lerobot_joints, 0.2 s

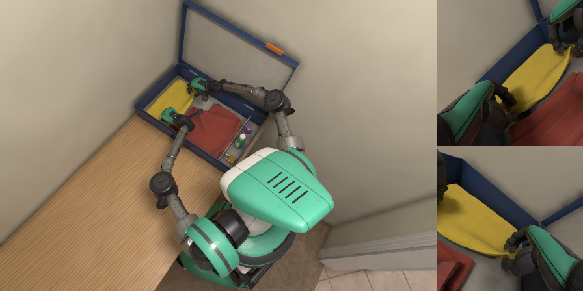R joints 107 38 -137 61 132 -10 -15, 714 -298 44, 20 6 -98, 94 25 21, 15, tips 16 32 124, 25 62 126, 6 62 125, -10 41 63, -21 40 57. L joints 79 -2 -88 57 25 -62 77, 657 -97 42, 22 0 -98, -98 -1 -22, 14, tips 15 -32 124, 24 -61 126, 7 -61 125, -10 -41 61, -22 -39 57. Torso joints 236. Base. Camera 58 330 1265, 24 -38 -89, -66 -74 14
{"right_j1.pos": 106.6, "right_j2.pos": 38.0, "right_j3.pos": -136.6, "right_j4.pos": 61.4, "right_j5.pos": 132.3, "right_j6.pos": -10.1, "right_j7.pos": -14.5, "right_grip.pos": 15, "right_thumb_x.pos": 15.6, "right_thumb_y.pos": 32.0, "right_thumb_z.pos": 123.7, "right_index_x.pos": 24.8, "right_index_y.pos": 61.7, "right_index_z.pos": 126.0, "right_middle_x.pos": 6.1, "right_middle_y.pos": 61.8, "right_middle_z.pos": 124.7, "right_ring_x.pos": -9.9, "right_ring_y.pos": 40.6, "right_ring_z.pos": 62.8, "right_little_x.pos": -21.1, "right_little_y.pos": 39.5, "right_little_z.pos": 57.2, "left_j1.pos": 79.5, "left_j2.pos": -1.7, "left_j3.pos": -88.3, "left_j4.pos": 57.2, "left_j5.pos": 25.2, "left_j6.pos": -62.4, "left_j7.pos": 76.5, "left_grip.pos": 14, "left_thumb_x.pos": 15.1, "left_thumb_y.pos": -32.2, "left_thumb_z.pos": 124.0, "left_index_x.pos": 24.1, "left_index_y.pos": -60.5, "left_index_z.pos": 126.3, "left_middle_x.pos": 6.8, "left_middle_y.pos": -61.2, "left_middle_z.pos": 124.7, "left_ring_x.pos": -9.9, "left_ring_y.pos": -41.1, "left_ring_z.pos": 61.1, "left_little_x.pos": -21.5, "left_little_y.pos": -39.4, "left_little_z.pos": 56.7, "t1.pos": 236.0, "forward.pos": 0.0, "left.pos": 0.0, "turn_left.pos": 0.0}

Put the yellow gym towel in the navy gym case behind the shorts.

{"right_j1.pos": 106.6, "right_j2.pos": 38.0, "right_j3.pos": -136.7, "right_j4.pos": 61.4, "right_j5.pos": 132.3, "right_j6.pos": -10.1, "right_j7.pos": -14.5, "right_grip.pos": 28, "right_thumb_x.pos": 15.0, "right_thumb_y.pos": 26.2, "right_thumb_z.pos": 124.3, "right_index_x.pos": 23.5, "right_index_y.pos": 67.6, "right_index_z.pos": 124.8, "right_middle_x.pos": 6.0, "right_middle_y.pos": 68.9, "right_middle_z.pos": 125.5, "right_ring_x.pos": -9.9, "right_ring_y.pos": 40.6, "right_ring_z.pos": 64.6, "right_little_x.pos": -20.9, "right_little_y.pos": 39.1, "right_little_z.pos": 58.9, "left_j1.pos": 79.5, "left_j2.pos": -1.7, "left_j3.pos": -88.2, "left_j4.pos": 57.2, "left_j5.pos": 25.2, "left_j6.pos": -62.4, "left_j7.pos": 76.5, "left_grip.pos": 28, "left_thumb_x.pos": 14.9, "left_thumb_y.pos": -26.6, "left_thumb_z.pos": 124.5, "left_index_x.pos": 24.0, "left_index_y.pos": -67.7, "left_index_z.pos": 125.3, "left_middle_x.pos": 6.3, "left_middle_y.pos": -67.0, "left_middle_z.pos": 125.2, "left_ring_x.pos": -10.0, "left_ring_y.pos": -41.1, "left_ring_z.pos": 62.4, "left_little_x.pos": -21.3, "left_little_y.pos": -39.6, "left_little_z.pos": 58.6, "t1.pos": 236.0, "forward.pos": 0.1, "left.pos": 0.1, "turn_left.pos": 0.0}
